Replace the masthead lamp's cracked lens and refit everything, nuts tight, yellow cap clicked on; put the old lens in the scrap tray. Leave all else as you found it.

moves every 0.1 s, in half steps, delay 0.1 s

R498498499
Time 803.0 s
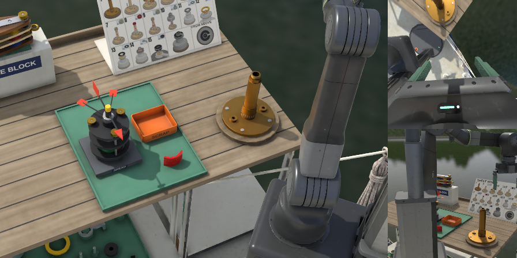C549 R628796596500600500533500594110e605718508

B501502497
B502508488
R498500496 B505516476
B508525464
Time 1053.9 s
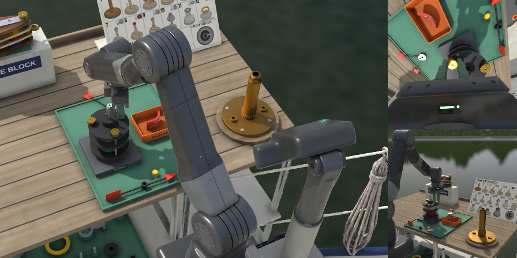C549 R477857568500600500476500403024e506737505

R501498498502596501500
R503498499500550500500
hold
hold
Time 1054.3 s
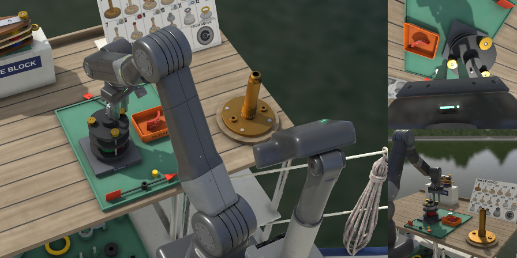C549 R477857568500600500437500422023e506737505

R501500498502500501510
R501500498502500501508
R501500498500500500500
hold
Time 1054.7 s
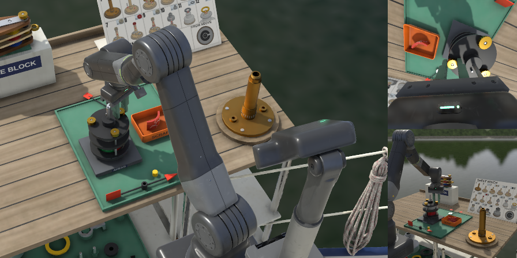C549 R477857568500600500437500422032e506737505

R501498498500492500500
R503498499500450500500
R503498499500406500500
R501498498500384500500
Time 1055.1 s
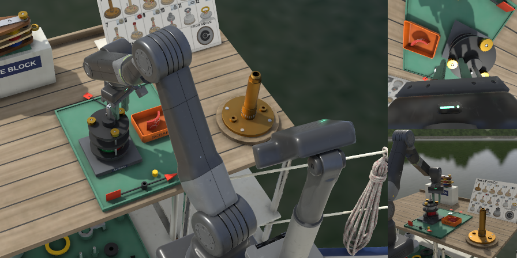C549 R477857568500600500458500409031e506737505

R501498498500380500500
R501498498500380500500
R501498498500388500469
R501498498500428500500
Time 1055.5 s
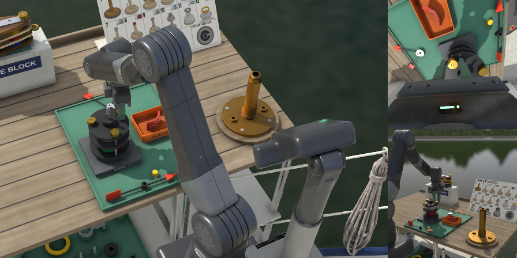C549 R477857568500600500543500410031e506737505

hold
hold
hold
hold
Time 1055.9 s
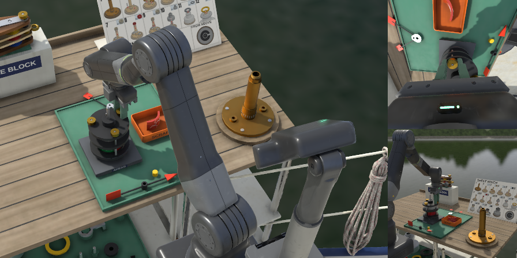C549 R477857568500600500561500421024e506737505

R501500498502508501500
R501500498502550501500
R501500498500596500500
R501500498500618500500
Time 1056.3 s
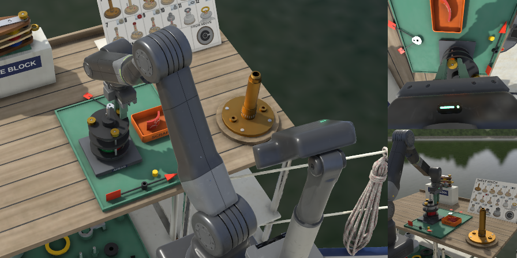C549 R477857568500600500541500409024e506737505

R501500498500622500500
R503498499500622500500
R503498499502614501500
R501498498502574501500
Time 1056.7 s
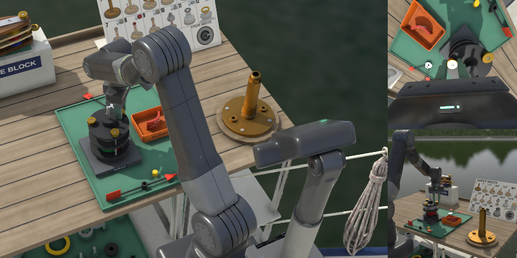C549 R477857568500600500456500410024e506737505

hold
R501498498500506500500
hold
R501498498500502500510
